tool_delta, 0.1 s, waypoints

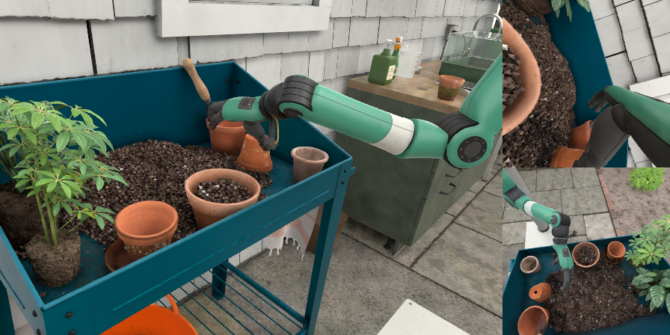R 3 370 952, 5 76 65, -92 -23 33, 119, tips 22 -19 150, 30 134 151, 6 135 152. Camera 1300, 4 44 90, 100 -9 0

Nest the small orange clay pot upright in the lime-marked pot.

R464491548495482481500t500499500i500500500m500500500
